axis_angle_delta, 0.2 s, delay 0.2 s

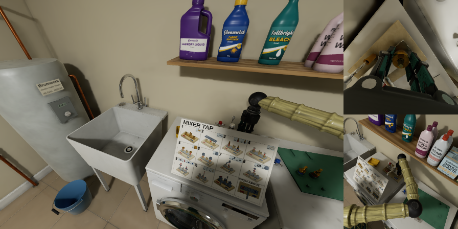R 679 -545 943, 0 0 -100, -100 -9 0, 39. Base. Camera 138 -10 1475, 83 -9 -56, -11 -99 0

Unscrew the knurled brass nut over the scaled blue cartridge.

position: 0.0 -0.1 0.0; rotation: 0.01 0.01 1.00 47.0; gripper: 3.0
base: 0.0 0.0 0.0
